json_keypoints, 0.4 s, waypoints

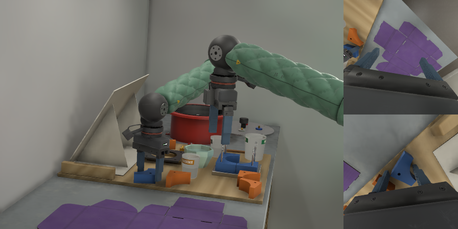R 953 -68 36, 0 0 -100, 61 -79 0, 63. L 824 199 233, 0 0 -100, 0 100 0, 110. Base. Camera 1236 1571 576, -20 -96 -21, -98 19 7
{"right": {"points": [953.1, -68.1, 155.5, 927.4, -35.1, 35.7, 978.2, -100.7, 35.4]}, "left": {"points": [824.8, 198.5, 353.1, 824.5, 263.6, 233.1, 824.5, 133.6, 233.0]}, "base": [0.0, 0.0, 0.000]}

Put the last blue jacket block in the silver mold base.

{"right": {"points": [951.3, -68.4, 152.7, 933.5, -44.5, 32.7, 969.7, -91.1, 32.6]}, "left": {"points": [824.3, 198.4, 353.4, 824.2, 263.6, 233.5, 824.2, 133.6, 233.3]}}
